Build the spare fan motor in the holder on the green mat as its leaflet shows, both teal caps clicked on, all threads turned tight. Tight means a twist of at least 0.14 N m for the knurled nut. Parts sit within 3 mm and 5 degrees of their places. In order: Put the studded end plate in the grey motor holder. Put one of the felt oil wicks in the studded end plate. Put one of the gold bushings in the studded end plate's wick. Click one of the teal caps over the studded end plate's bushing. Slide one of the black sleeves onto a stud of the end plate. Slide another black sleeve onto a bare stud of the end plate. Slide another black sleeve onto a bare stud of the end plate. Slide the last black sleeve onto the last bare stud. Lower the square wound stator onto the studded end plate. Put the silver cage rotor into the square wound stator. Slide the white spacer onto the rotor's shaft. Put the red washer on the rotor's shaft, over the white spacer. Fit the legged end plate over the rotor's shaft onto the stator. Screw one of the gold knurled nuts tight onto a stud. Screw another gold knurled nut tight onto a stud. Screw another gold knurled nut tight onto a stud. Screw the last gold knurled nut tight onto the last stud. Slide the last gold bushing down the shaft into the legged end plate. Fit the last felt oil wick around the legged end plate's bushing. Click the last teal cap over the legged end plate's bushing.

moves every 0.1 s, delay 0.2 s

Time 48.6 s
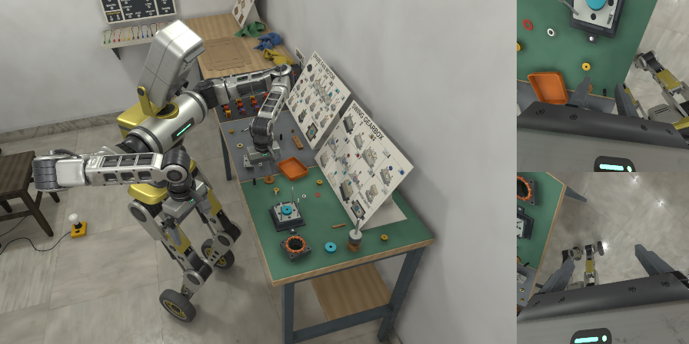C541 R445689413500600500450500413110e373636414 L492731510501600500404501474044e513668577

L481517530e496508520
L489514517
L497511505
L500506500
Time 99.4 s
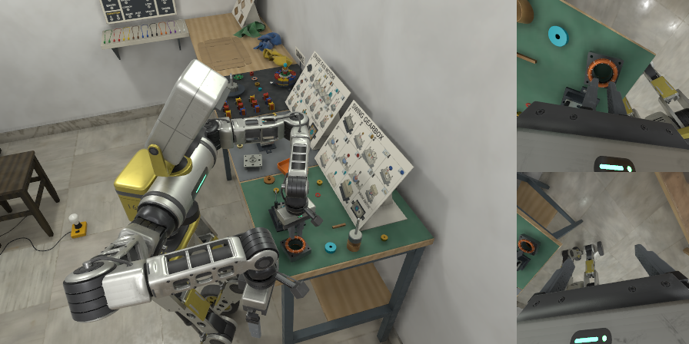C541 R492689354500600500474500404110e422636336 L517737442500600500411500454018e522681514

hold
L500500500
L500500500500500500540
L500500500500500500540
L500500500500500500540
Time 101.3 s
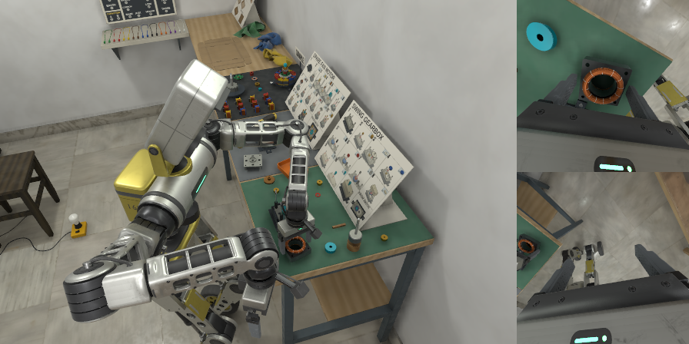C541 R492689354500600500474500404110e422636336 L517752442500600500411500455090e521689514

hold
hold
hold
L500500500500500500460
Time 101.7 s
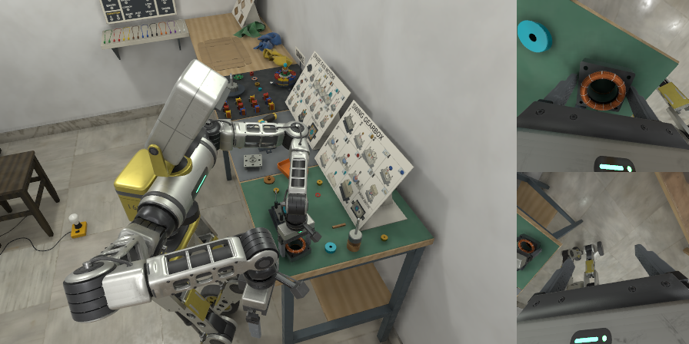C541 R492689354500600500474500404110e422636336 L517755442500600500411500455090e521690513

L500500500500500500460
L500500500500500500460
L500500500500500500490
L500500500500500500490
L500500500500500500490
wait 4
L500489500
L500475500
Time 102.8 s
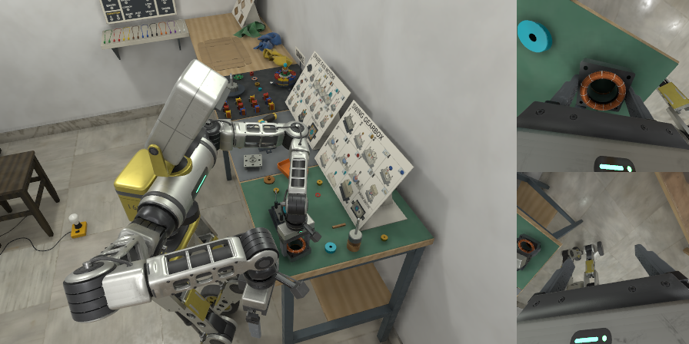C541 R492689354500600500474500404110e422636336 L517755442500600500411500455078e521690513

L501456499
L500442501
L498437506500501500500
L496442515500503500500
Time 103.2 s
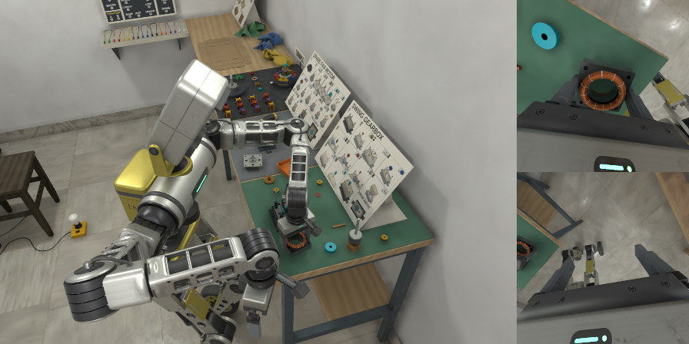C541 R492689354500600500474500404110e422636336 L517746442500600500411500455078e521686514

L491460533500505500500
L486477550500507500500e487488549
L484487559500509500500e481495557
L484490559500509500500e475500557
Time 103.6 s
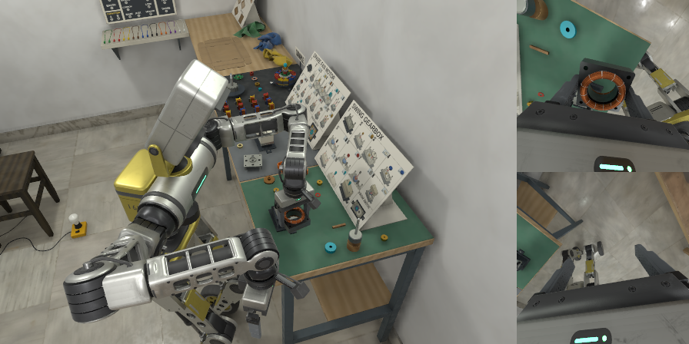C541 R492689354500600500474500404110e422636336 L515723450500600500409500459078e520675522

L485493554500508500500e471501552
L487496545501507501500e471502546
L492501528501504501500e480501527
L497506511
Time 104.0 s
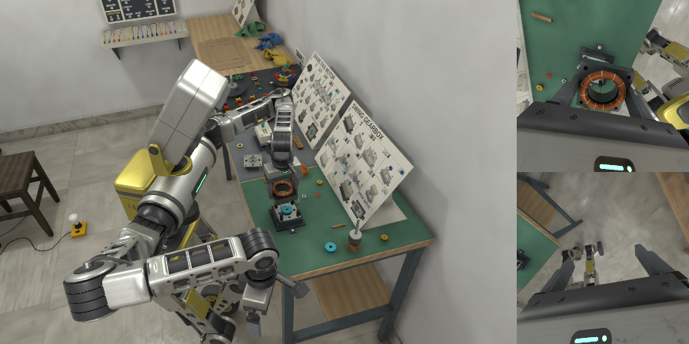C541 R492689354500600500474500404110e422635336 L507719475500600499404500471078e509674546

L500504501
hold
hold
hold
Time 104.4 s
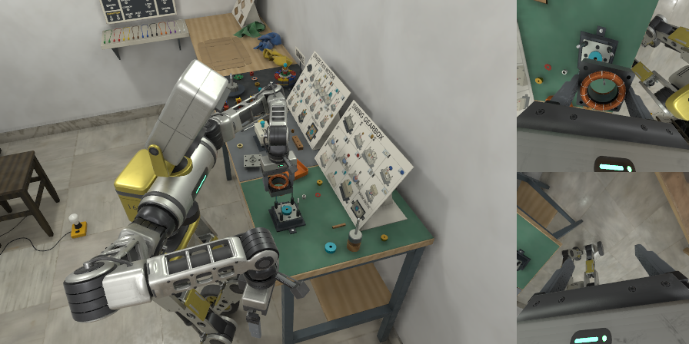C541 R492689354500600500474500404110e422636336 L505721482500600500403500474078e503675553

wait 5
L507500498
L513503496500500499500
L515505494
L514506494
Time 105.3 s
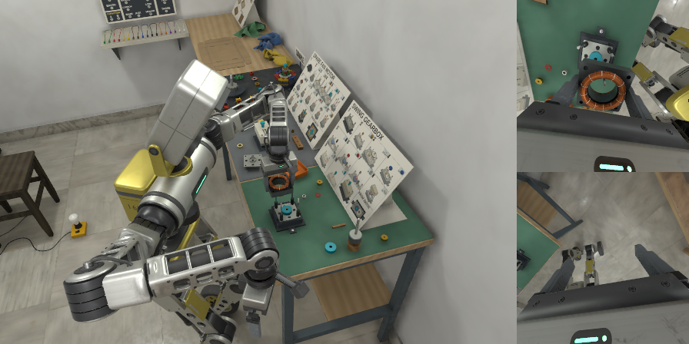C541 R492689354500600500474500404110e422636336 L506721481500600500403500474078e504676553

L508507497
L502508499
L500507500
L500505500
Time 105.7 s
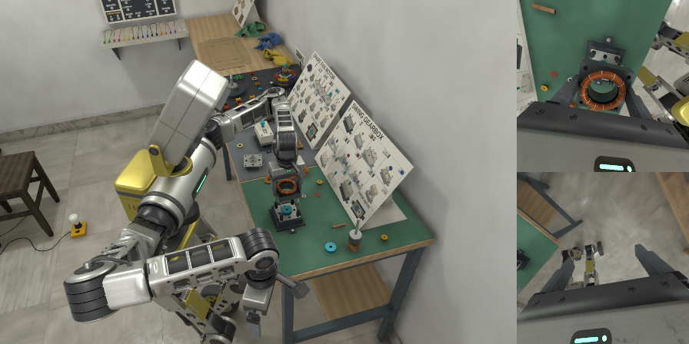C541 R492689354500600500474500404110e422636336 L512725480500600500403500474078e506677551

L500507500
L499510500
L499514500
L500517500
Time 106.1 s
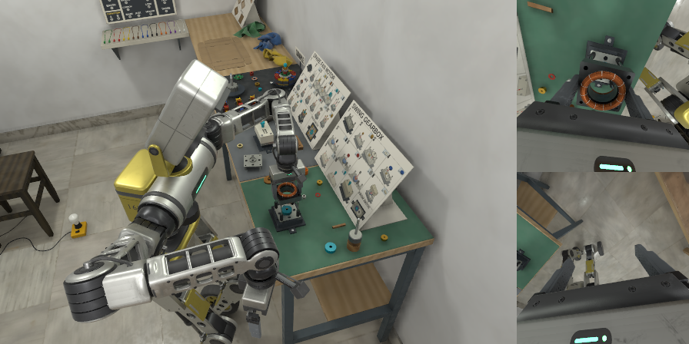C541 R492689354500600500474500404110e422636336 L512729479500600500403500474078e505679551

L500518500
L500518500
L500514500
L500508500
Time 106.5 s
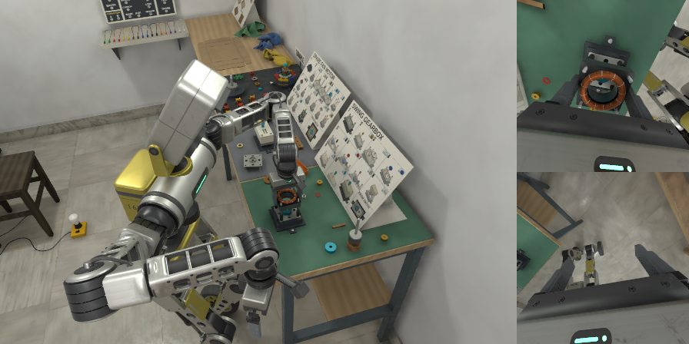C541 R492689354500600500474500404110e422636336 L512737480500600500403500474078e505683551

L499503500
hold
L500498500
hold
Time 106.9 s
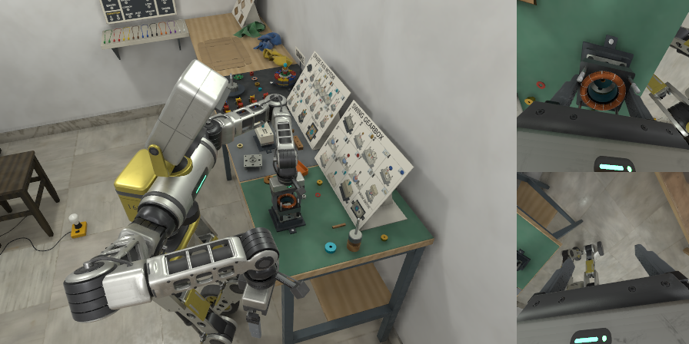C541 R492689354500600500474500404110e422636336 L512742480500600500403500474078e505685551

hold
L500500500500500500510
L500500500500500500506
hold
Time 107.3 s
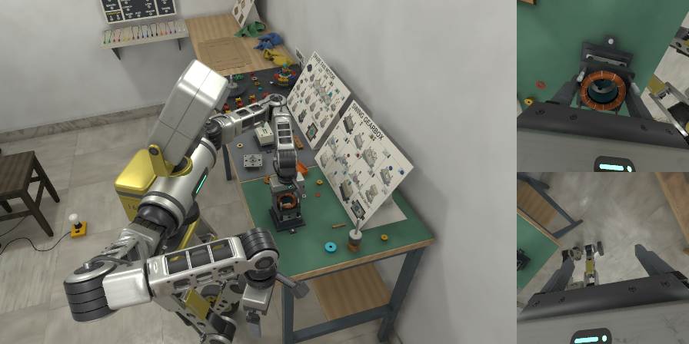C541 R492689354500600500474500404110e422636336 L512742480500600500403500474078e505685551

hold
hold
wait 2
L500489500
L500476500e501488499
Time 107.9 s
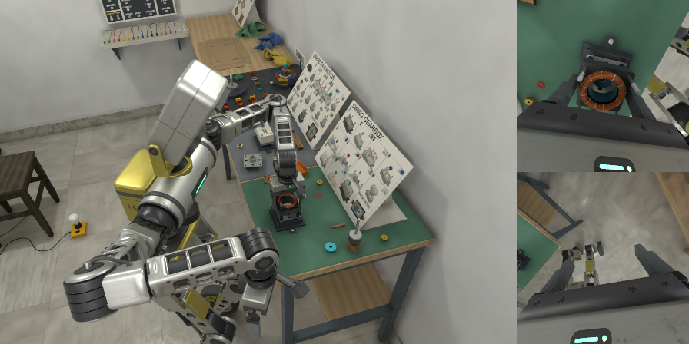C541 R492689354500600500474500404110e422636336 L512742480500600500403500474084e505685551

L501460499e502481499
Re500498500 L505451496e504478495
L520458486
L537471475
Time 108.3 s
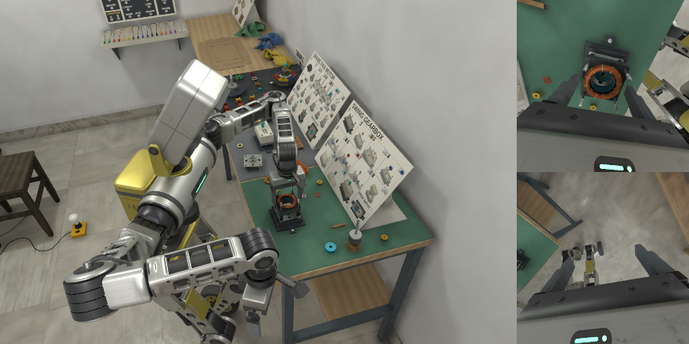C541 R492689354500600500474500404110e422635336 L512735480500600500403500474084e505680551

L547484468
L550491465
L551494465
L551494465
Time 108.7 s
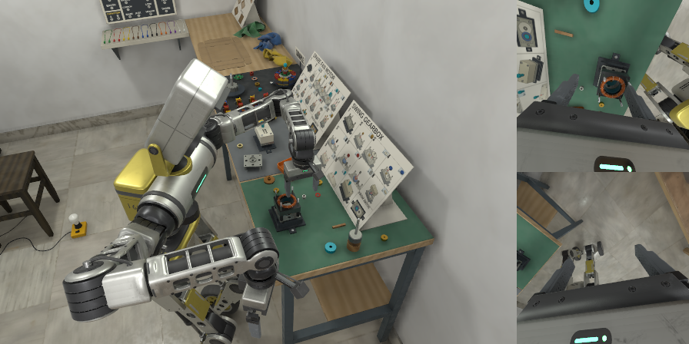C541 R492689354500600500474500404110e422635336 L527718470500600500403500474084e513674540

L551495465
L551495466
L546496469
L539499474
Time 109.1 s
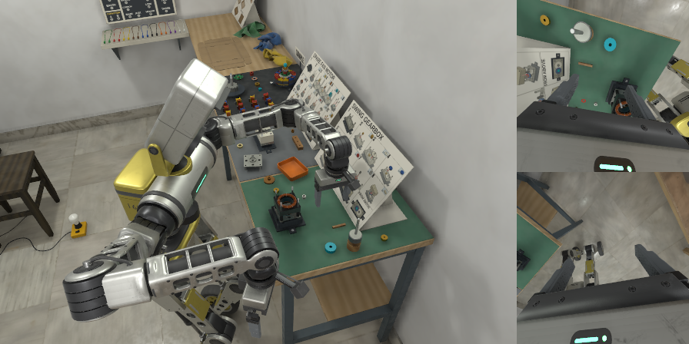C541 R492689354500600500474500404110e422635336 L549715455499600500403499474084e520673520

L524505484
L510509494
hold
L501503500
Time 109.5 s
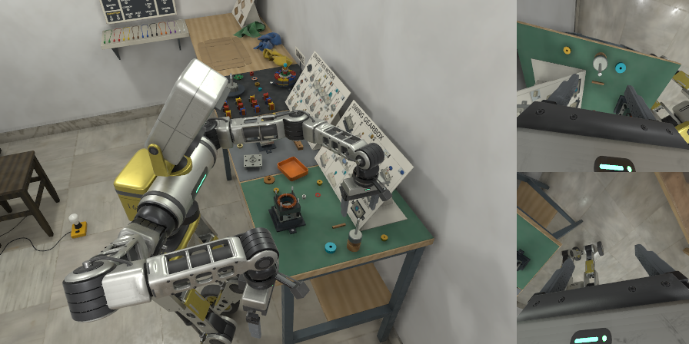C541 R492689354500600500474500404110e422635336 L565714445499600500403499474084e522671501

hold
hold
L500500500500500499460
L500500500500500500460
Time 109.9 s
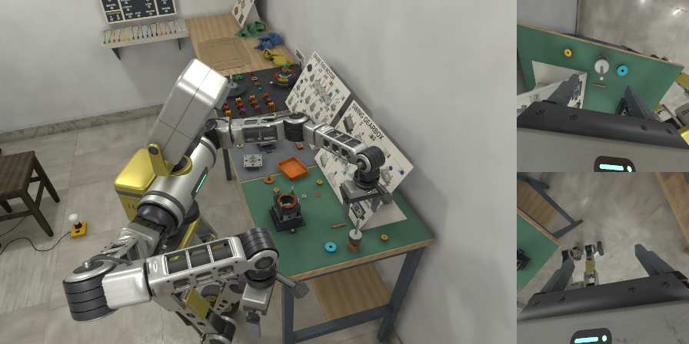C541 R492689354500600500474500404110e422635336 L566716444500600500403500474084e522672501

L500500500500500500460
L500500500500500500469
hold
hold
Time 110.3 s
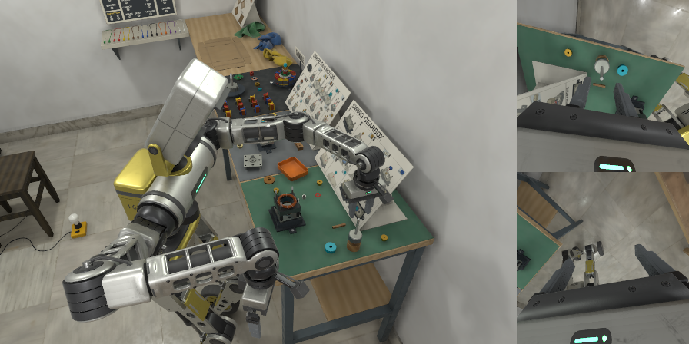C541 R492689354500600500474500404110e422635336 L566716444500600500403500474042e522672501

hold
hold
L501508501
L502517502
L502521502
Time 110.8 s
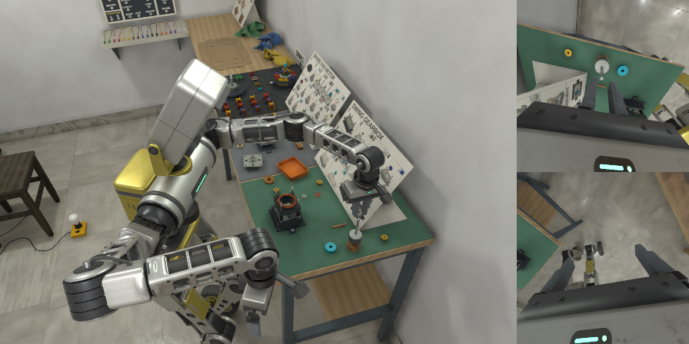C541 R492689354500600500474500404110e422635336 L566716444500600500403500474020e522672501

L501521501
L500520500
L499519500
L500515500
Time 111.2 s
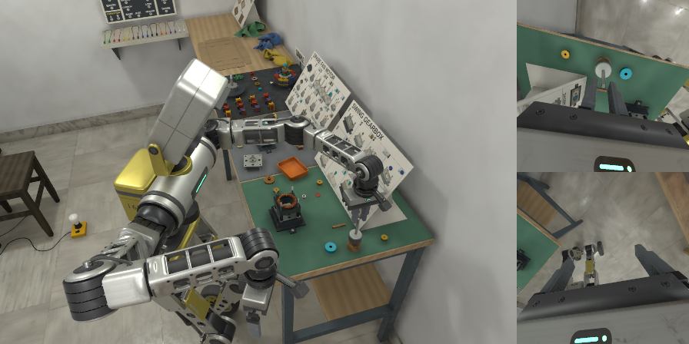C541 R492689354500600500474500404110e422635336 L567725445500600500403500474020e522676502

L500510500
L500505500
hold
hold
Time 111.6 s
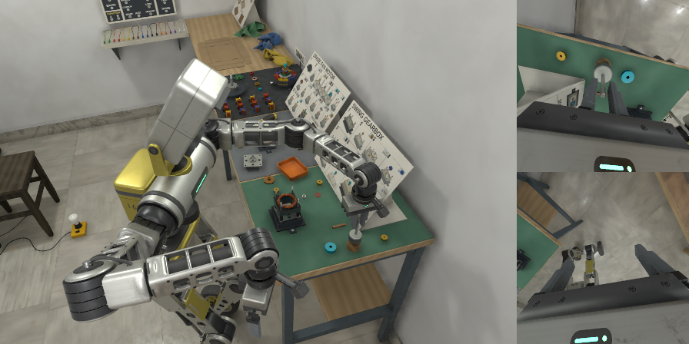C541 R492689354500600500474500404110e422635336 L567731445500600500403500474020e522679502

hold
L500500500500500500480
hold
hold
hold
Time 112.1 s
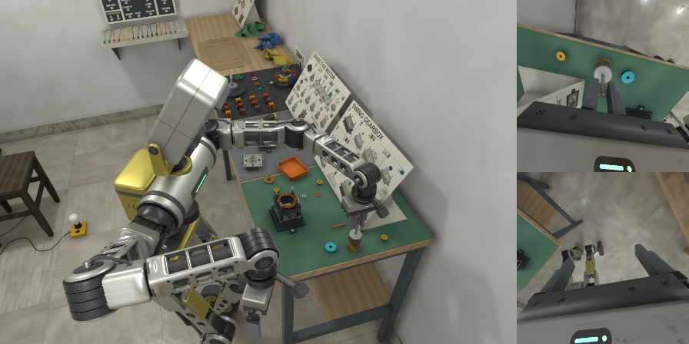C541 R492689354500600500474500404110e422635336 L567731445500600500403500474016e522679502

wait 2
L500490500
L500477500
L500460500
L496450502
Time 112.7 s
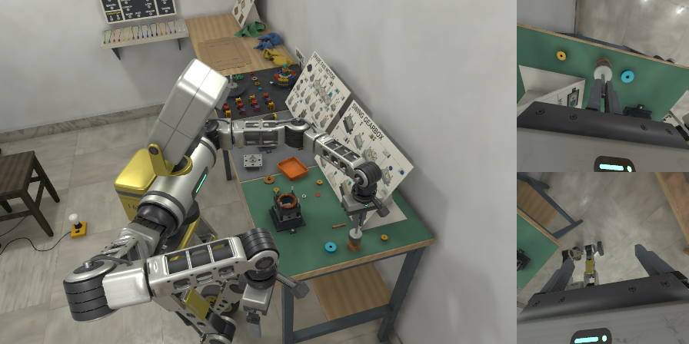C541 R492689354500600500474500404110e422635336 L567729445500600500403500474008e522679502

L484453510
L471462520
L461473527
L455482530e492487546
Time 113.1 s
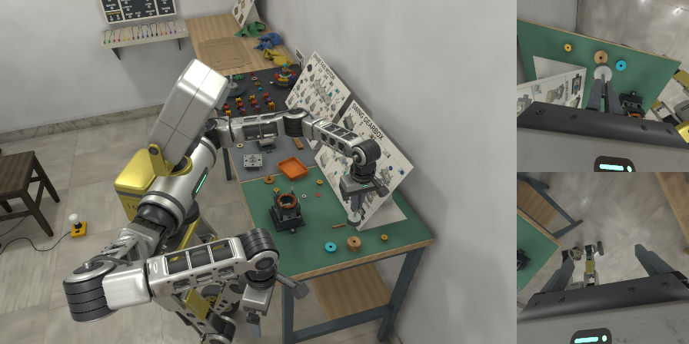C541 R492689354500600500474500404110e422635336 L562710448501600500403501474008e522670505

L453486532e488485546
L452487532e486489543
L452487532
L452487532
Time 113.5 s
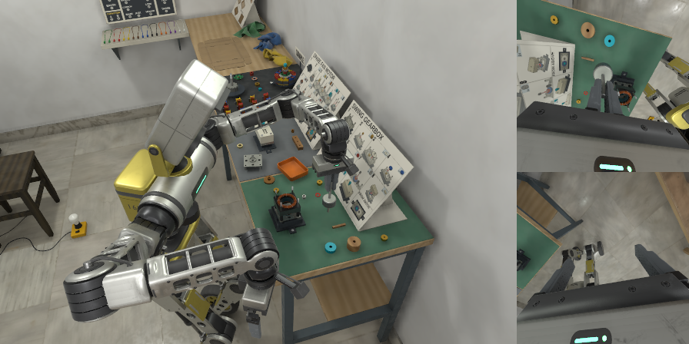C541 R492689354500600500474500404110e422636336 L542702461501600500403501474008e518665524

L452488532
L454492530
L465513523
L478535515
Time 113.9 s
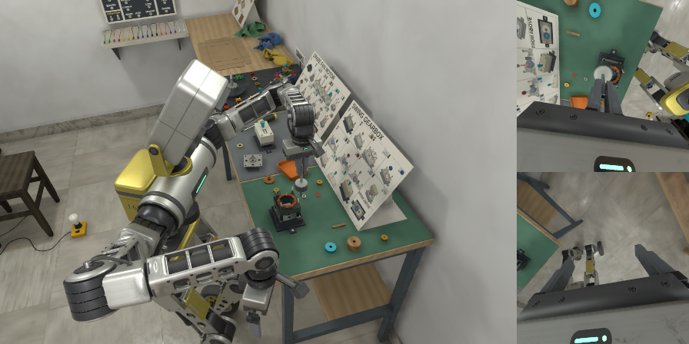C541 R492689354500600500474500404110e422635336 L521697474501600500403501474008e510663541

L490542507e494516512
L497536502e497512507
L499524500
L499513500
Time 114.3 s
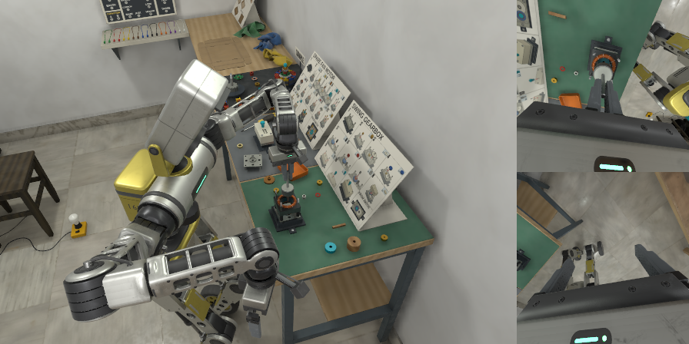C541 R492689354500600500474500404110e422636336 L513711480501600500403501474008e505668550

L500505500
L500501500
hold
hold
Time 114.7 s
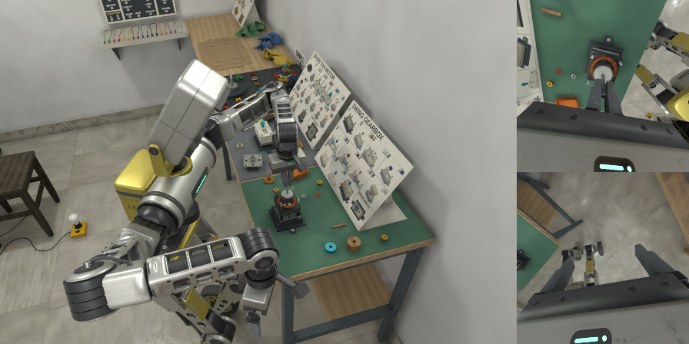C541 R492689354500600500474500404110e422636336 L512716480500600500403500474008e505671551

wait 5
L499504500
L499509500500500501500
L499509500
L500506500
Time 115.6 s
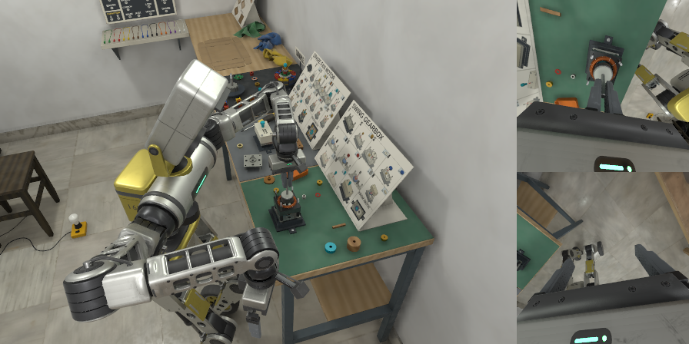C541 R492689354500600500474500404110e422636336 L512718480500600500403500474008e505672551

L500504500
L500503500
L500502500
hold
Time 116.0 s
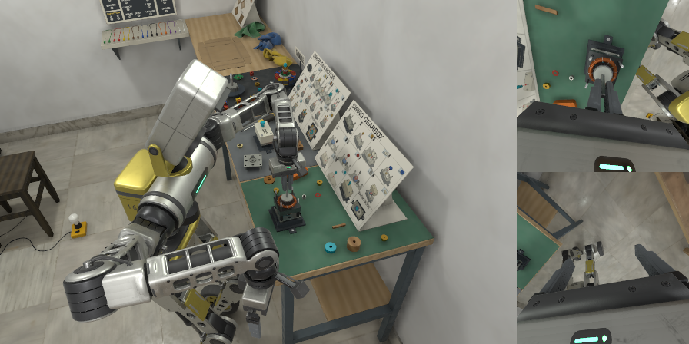C541 R492689354500600500474500404110e422636336 L512721480500600500403499474008e505673551

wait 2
L500500500
L500502500
L499503500
L499503500
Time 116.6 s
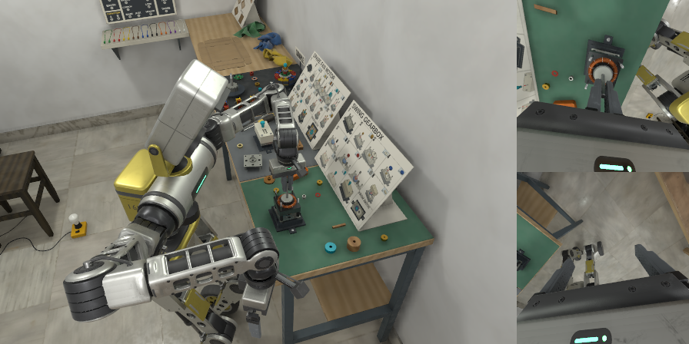C541 R492689354500600500474500404110e422636336 L512722480500600500403499474008e505674551

L500503500
L500504500
L500504500
L500503500
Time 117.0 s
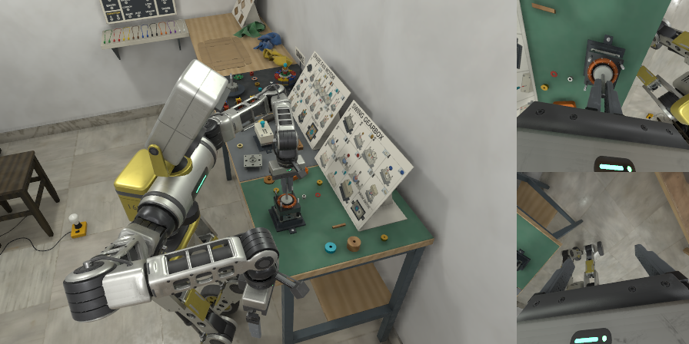C541 R492689354500600500474500404110e422636336 L512724480500600500403500474008e505674551

L500503500
L500503500
L500502500
hold
